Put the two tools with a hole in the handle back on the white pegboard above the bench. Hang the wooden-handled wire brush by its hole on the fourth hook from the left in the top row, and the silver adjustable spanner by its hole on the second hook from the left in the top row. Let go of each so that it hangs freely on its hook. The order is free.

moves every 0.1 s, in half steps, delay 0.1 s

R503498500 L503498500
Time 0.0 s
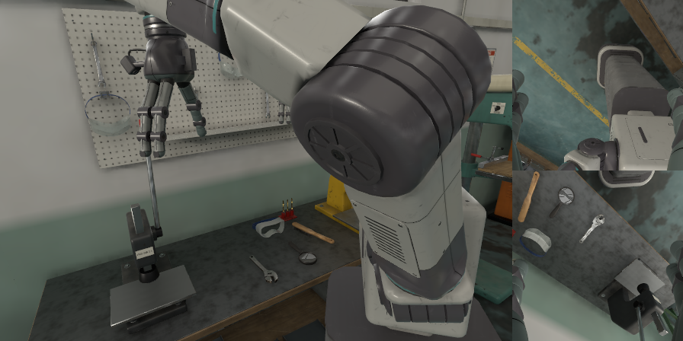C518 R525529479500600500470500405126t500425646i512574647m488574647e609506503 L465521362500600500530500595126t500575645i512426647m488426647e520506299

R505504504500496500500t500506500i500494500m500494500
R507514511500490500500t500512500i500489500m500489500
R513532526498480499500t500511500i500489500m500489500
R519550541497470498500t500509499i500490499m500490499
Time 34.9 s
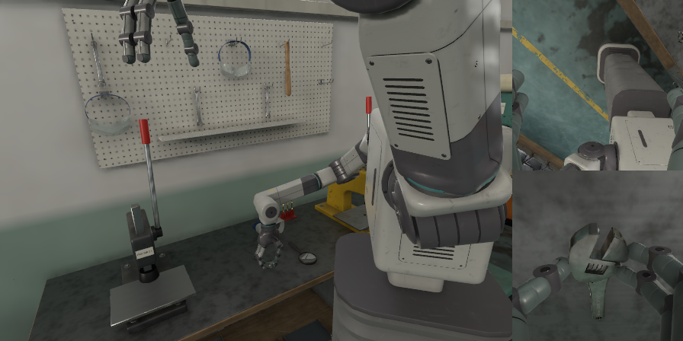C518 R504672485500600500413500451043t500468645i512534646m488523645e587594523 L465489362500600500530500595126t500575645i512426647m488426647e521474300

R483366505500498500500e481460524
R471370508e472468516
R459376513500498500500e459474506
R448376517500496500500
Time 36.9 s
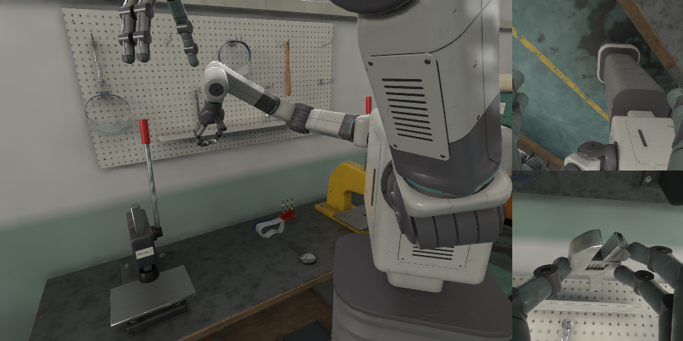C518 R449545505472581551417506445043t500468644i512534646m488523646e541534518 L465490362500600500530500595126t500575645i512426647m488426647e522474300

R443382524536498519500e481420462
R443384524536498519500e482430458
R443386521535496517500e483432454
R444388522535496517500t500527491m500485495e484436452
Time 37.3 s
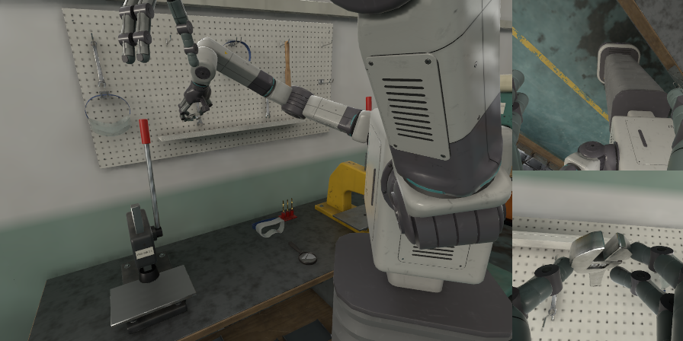C518 R436521510463562569417510446034t500472644i512538647m488509641e537518509 L465490362500600500530500595126t500575645i512426647m488426647e522474300

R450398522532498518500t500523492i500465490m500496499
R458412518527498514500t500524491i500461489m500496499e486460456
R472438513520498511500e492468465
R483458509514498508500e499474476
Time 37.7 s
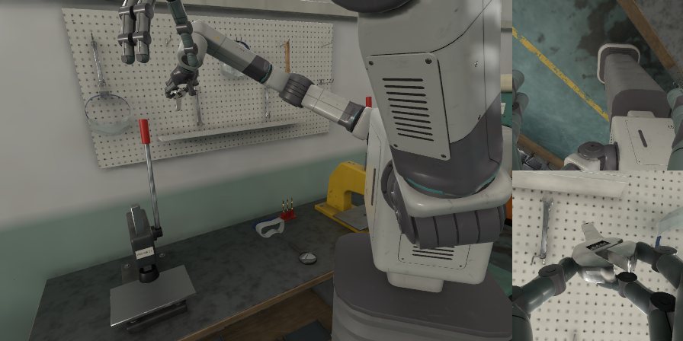C518 R426502514457545578416512447031t500473644i512539647m488504639e535508500 L465490362500600500530500595126t500575645i512426647m488426647e522474300

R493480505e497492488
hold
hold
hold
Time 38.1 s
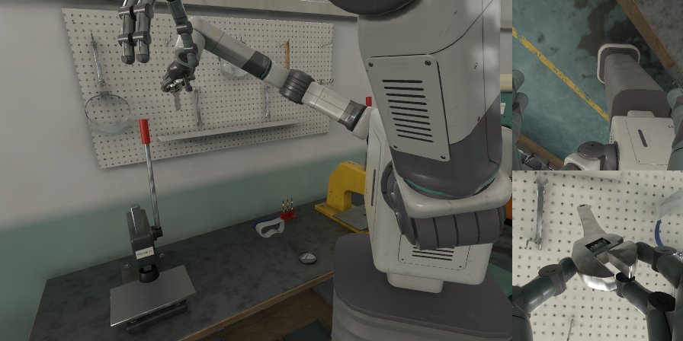C518 R425500515456542579416512447030t500473644i512538647m488503639e535507499 L465489362500600500530500595126t500575645i512426647m488426647e522474300

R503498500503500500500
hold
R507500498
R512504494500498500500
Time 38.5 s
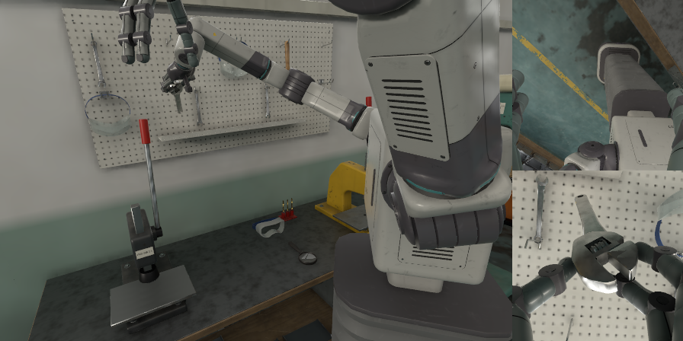C518 R425501515456542579416513447030t500473644i512538647m488503639e535507499 L465489362500600500530500595126t500575645i512426647m488426647e522474300

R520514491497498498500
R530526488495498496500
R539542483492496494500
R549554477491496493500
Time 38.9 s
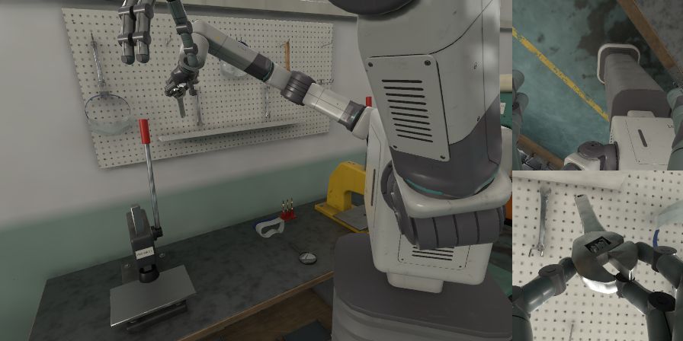C518 R429505512455545578418513445030t500473644i512538647m488503639e537508503 L465489362500600500530500595126t500575645i512426647m488426647e522474300

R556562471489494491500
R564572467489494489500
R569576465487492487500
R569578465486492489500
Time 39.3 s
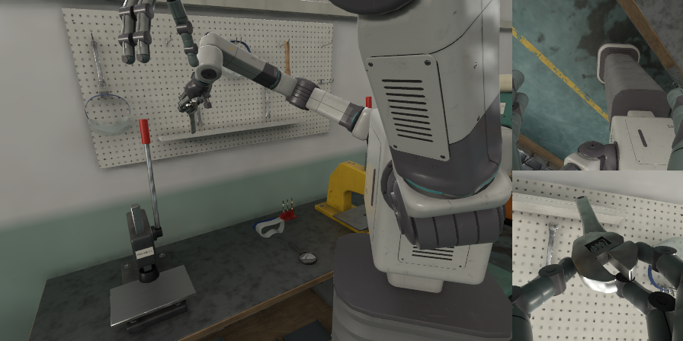C518 R442522505455555571422514439030t500473644i512538647m488503639e544515515 L465489362500600500530500595126t500575645i512426647m488426647e522474300

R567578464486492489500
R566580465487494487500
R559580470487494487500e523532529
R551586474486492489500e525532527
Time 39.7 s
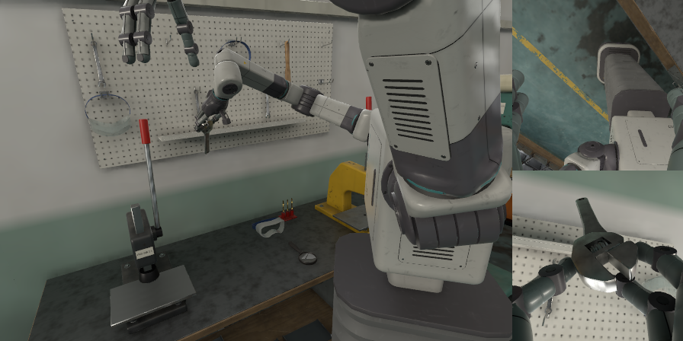C518 R454537499456563564426515434030t500473644i512538647m488503639e548521521 L465489362500600500530500595126t500575645i512426647m488426647e522474300

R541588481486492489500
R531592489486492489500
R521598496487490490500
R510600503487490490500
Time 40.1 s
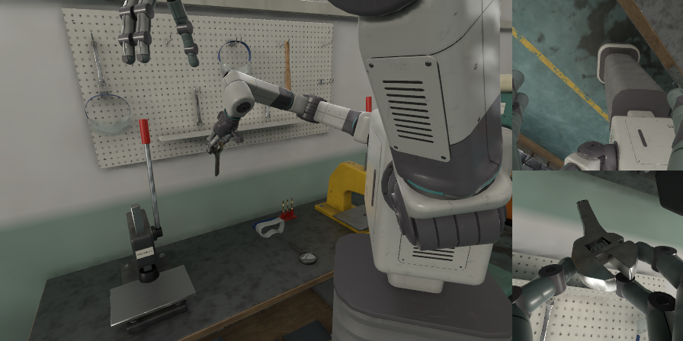C518 R461560496458573553432513428030t500473644i512538647m488503639e555531527 L465489362500600500530500595126t500575645i512426647m488426647e521475300

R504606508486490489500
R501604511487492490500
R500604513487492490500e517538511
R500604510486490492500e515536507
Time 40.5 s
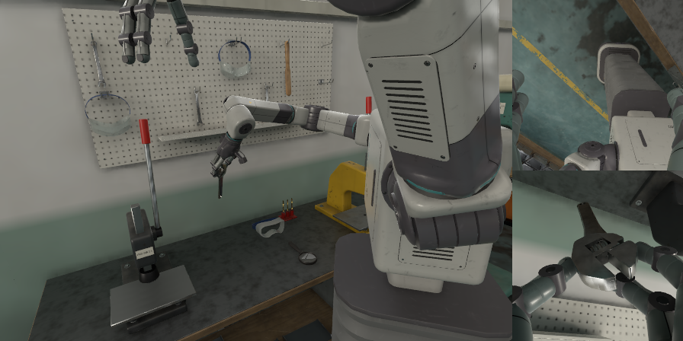C518 R461580497460580545437511423030t500473644i512538647m488503639e557539530 L465489362500600500530500595126t500575645i512426647m488426647e521474300

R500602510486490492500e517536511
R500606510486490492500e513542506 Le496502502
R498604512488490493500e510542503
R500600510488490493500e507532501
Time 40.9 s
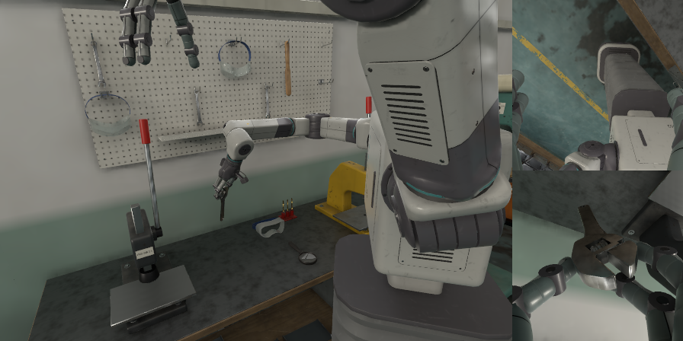C518 R460606500463587532444507417030t500473644i512538647m488503639e561549532 L465489362500600500530500595126t500575645i512426647m488426647e521474300

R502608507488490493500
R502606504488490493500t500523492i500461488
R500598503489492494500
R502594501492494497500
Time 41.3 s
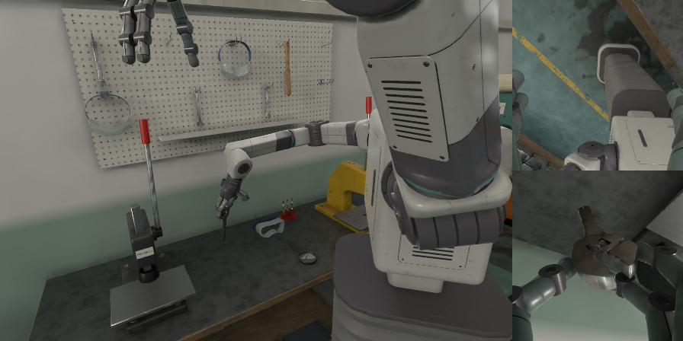C518 R460629501467592522450502414030t500473644i512538647m488503639e562557531 L465489362500600500530500595126t500575645i512426647m488426647e521475300

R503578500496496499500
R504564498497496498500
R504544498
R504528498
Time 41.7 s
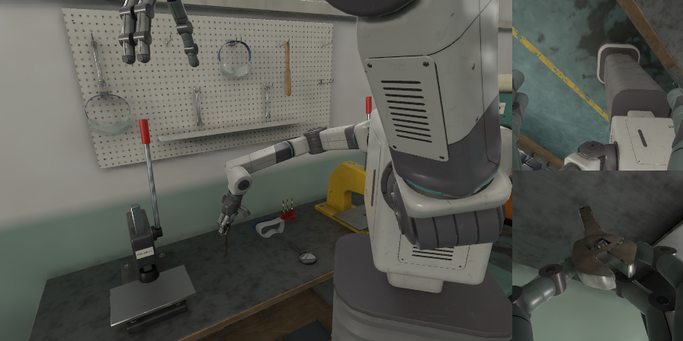C518 R460643501468593519452501412030t500473644i512538647m488503639e561562530 L465489362500600500530500595126t500575645i512426647m488426647e521475300

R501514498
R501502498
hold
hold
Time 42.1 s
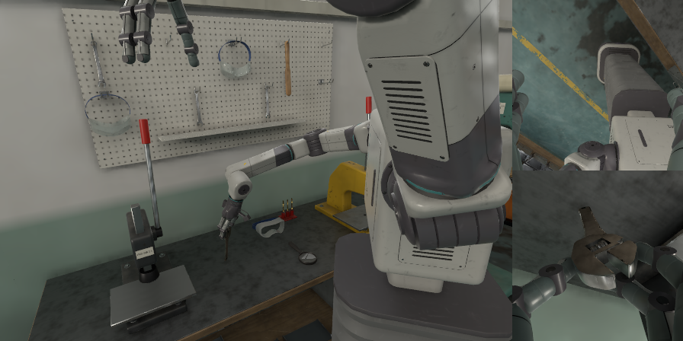C518 R460646501468593519452501412030t500473644i512538647m488503639e561564529 L465489362500600500530500595126t500575645i512426647m488426647e521475300

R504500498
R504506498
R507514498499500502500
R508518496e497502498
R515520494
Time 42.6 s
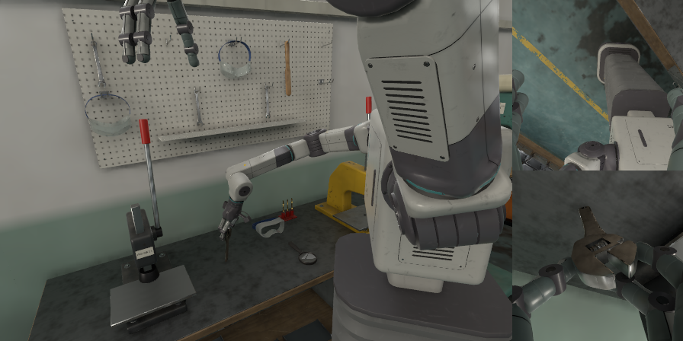C518 R461649501467593518452500412030t500473644i512538647m488503639e561565529 L465489362500600500530500595126t500575645i512426647m488426647e521475300

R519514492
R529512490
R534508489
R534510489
